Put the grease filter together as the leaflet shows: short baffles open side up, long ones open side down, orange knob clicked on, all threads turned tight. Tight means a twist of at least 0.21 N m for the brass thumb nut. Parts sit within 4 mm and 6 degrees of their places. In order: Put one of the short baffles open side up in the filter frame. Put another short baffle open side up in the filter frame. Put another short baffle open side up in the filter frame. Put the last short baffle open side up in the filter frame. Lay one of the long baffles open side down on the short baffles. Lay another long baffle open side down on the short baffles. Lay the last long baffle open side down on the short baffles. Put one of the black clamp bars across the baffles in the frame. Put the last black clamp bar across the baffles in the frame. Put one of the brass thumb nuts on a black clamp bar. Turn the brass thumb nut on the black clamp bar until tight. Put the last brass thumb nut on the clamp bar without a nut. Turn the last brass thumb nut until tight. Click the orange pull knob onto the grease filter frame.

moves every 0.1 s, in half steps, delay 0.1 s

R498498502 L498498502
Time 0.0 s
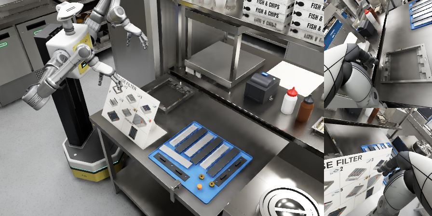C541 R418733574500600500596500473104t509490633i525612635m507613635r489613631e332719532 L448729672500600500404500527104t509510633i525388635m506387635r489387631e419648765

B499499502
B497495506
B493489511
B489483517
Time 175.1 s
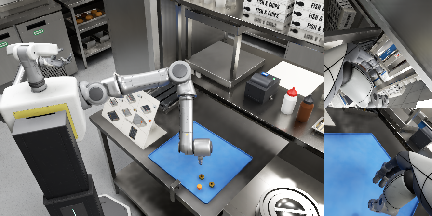C541 R539787481498600501529500596036t514525635i525576636m507577635r489544571e513688521 L336728657577437512439422487050t513483634i526416635m507416635r489456571e269758560

R539520414
R530530428497498496500
R516538452497492496500
R507538474499490496500
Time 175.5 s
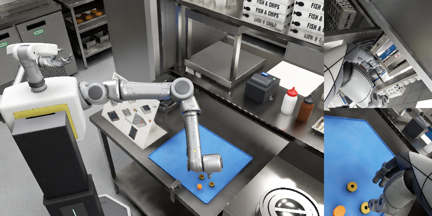C541 R547791463498600500532500595036t514525635i525576636m507577635r489544571e514701506 L336727657577437511439422487050t513483634i526416635m507416635r489456571e269758560

R502522489500494498500
R499506496
hold
hold
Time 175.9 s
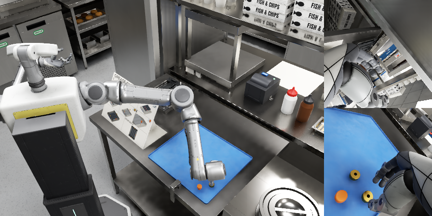C541 R548797459499600500527500596036t514525635i525576636m507577635r489544571e514706501 L336728657577437512439422487050t513483634i526416635m507416635r489456571e269758560

R502510498500498498500
R502524498
R502528498
R500528498
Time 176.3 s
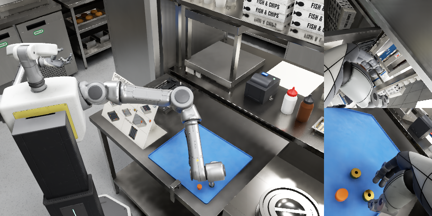C541 R549799459500600500526500596036t514525635i525576636m507577635r489544571e514707501 L336728657577437512439422487050t513483634i526416635m507416635r489456571e269758560

R498524498
R498518500
R498516498
R499516496
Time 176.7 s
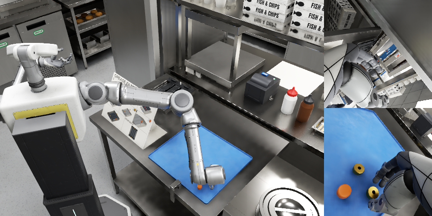C541 R549805459500600500526500596036t514525635i525576636m507577635r489544571e513710499 L336728657577437512439422487050t513483634i526416635m507416635r489456571e269758560

R499510496
hold
hold
hold
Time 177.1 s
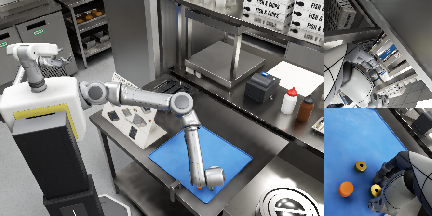C541 R549807459500600500526500596036t514525635i525576636m507577635r489544571e513712498 L336728657577437512439422487050t513483634i526416635m507416635r489456571e269758560

hold
Rt501504500i500497500m500498500
R500500498t501507500i500494500m500495500
Ri500494500m500495500
Rt501506500i500494500m500495500
Rt501505500i500495500m500495500
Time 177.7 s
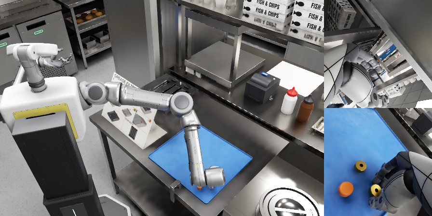C541 R549807459500600499526501596025t515530635i525571636m507572635r489544571e513712498 L336728657577437512439422487050t513483634i526416635m507416635r489456571e269758560

Rt500501499i500498499m500498500
Rt501509497i499494498m500497498r500500499
Rt502517495i499492497m500495497r500500497
Rt501515496
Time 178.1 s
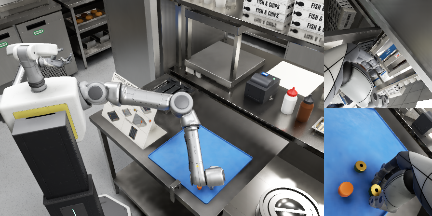C541 R549807459500600499526501596022t515531634i526569636m507569635r489544571e513712498 L336728657577437512439422487050t513483634i526416635m507416635r489456571e269758560

Rt501516495i499491497m500494498r500500497
R498494498t501515495r500500497
R496466503502496498500t501515495r500500497
R500438510502490498500t501515496r500501497
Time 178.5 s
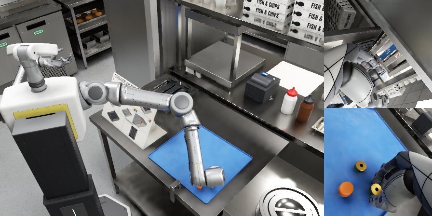C541 R549807459500600500526500596019t516534634i526569635m507569635r489544567e513712499 L336728657577437512439422487050t513483634i526416635m507416635r489456571e269758560

R514424528500480500500t501516495i498490497r500501497
R530424547500472502500t501518495i498489497m500493498r500501497
R549440565500466502500t502520493i498488496m500492497r500501497
R559462575500464500500t502521493i497487496
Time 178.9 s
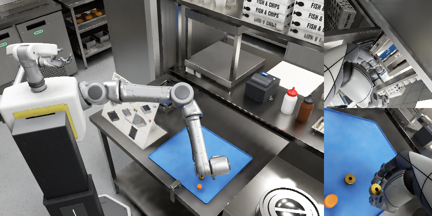C541 R552792466501600500513500599019t516534634i526569635m507568635r489545563e514702505 L336728657577437512439422487050t513483634i526416635m507416635r489456571e269758560

R566480580500464500500t502521493r500501498
R566486580500464500500t502521493r500501499
R562490583502466500500t502521493i498487496
R557492588502468500500t502521493
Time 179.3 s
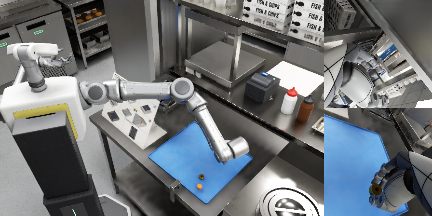C541 R566787483500600499485501599019t516534634i526569635m507568635r489546560e514700508 L336728657577437512439422487050t513483634i526416635m507416635r489456571e269758560

R548496592502470498500t502521493
R537498598502472498500t502521493
R526496603502476500500t502521493e498540509
R516496603502480500500t502521493
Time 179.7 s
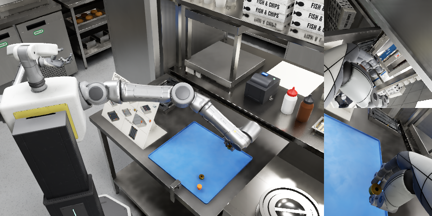C541 R577786504501600499462501593019t516534634i526569635m507568635r489546560e514706508 L336728657577437512439422487050t513483634i526416635m507416635r489456571e269758560

R508496605502482498500t502521493
R500496604502486498500t502521493
R491496604502488500500t502521493
R483496606502490500500t502521493
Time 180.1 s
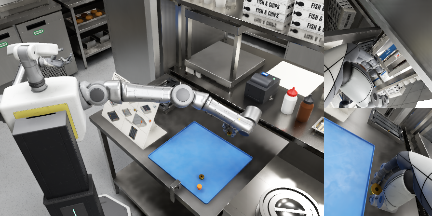C541 R580786527501600499450501587019t516534634i526569635m507568635r489546560e514710514 L336728657577437512439422487050t513483634i526416635m507416635r489456571e269758560

R477496605502492500500t502521493
R475494603502492500500t502521493
R472496602500494500500t502521493 L497498496
R470496600500494500500t502521493e492488551 Le503498504
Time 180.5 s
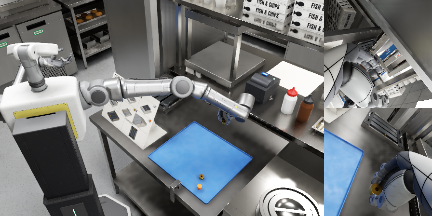C541 R576786551501600500444501583019t516534634i526569635m507568635r489546560e513705526 L336728657577437512439422487050t513483634i526416635m507416635r489456571e269758560

R468496601502494502500t502521493
R468496603502496502500t502521493
R468496601502496500500t502521493
R466494599t502521493
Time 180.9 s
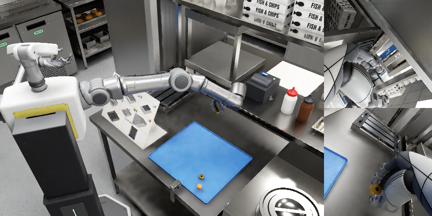C541 R570787574500600500441501580019t516534634i526569635m507568635r489546560e511703536 L336728657577437512439422487050t513483634i526416635m507416635r489456571e269758560

R464494600t502521493
R462494600t502521493
R459494598t502521493
R455492597502502500500t502521493
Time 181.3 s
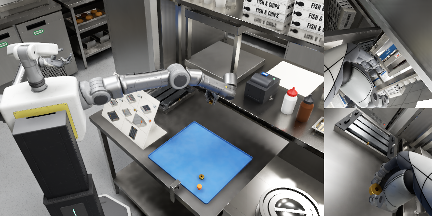C541 R563786597501600500440501580019t516534634i526569635m507568635r489546560e509703543 L336728657577437512439422487050t513483634i526416635m507416635r489456571e269758560

R452492594502506500500t502521493i497486496
R450490592502508502500t502520493e484496542 Le505498503
R446488591502510502500t502521493
R441488590502514500500t502521493
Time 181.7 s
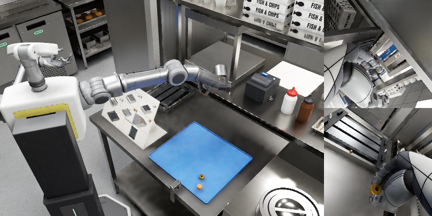C541 R554785618501600500442501582019t516534634i526569636m507568635r489546560e507702552 L336728657577437512439422487050t513483634i526416635m507416635r489456571e269759560

R439486587502516500500t502521493
R436484583502518500500t502521493
R433484581502522500500t502521493
R431484580502522500500t502521493
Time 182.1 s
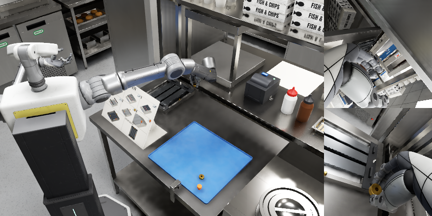C541 R541783638501600500452501588019t516534634i526569636m507568635r489546560e504697558 L336728657577437512439422487050t513483634i526416635m507416635r489456571e269759560

R429486580502520500500t502521493
R431490580502518502500t502521493
R440498574502512502500t502521493
R454508565502502500500t502521493
